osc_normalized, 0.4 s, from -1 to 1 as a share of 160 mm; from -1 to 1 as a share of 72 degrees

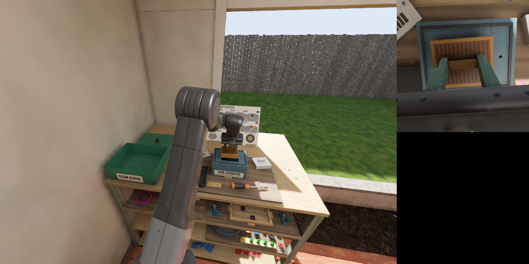R 485 -516 1029, 29 -19 -94, -53 -85 1, 43. Camera -88 -41 1577, 77 -37 -52, -43 -90 0

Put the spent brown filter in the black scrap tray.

[0.089, 0.500, -0.003, 0.017, 0.063, 0.402, 0.32]
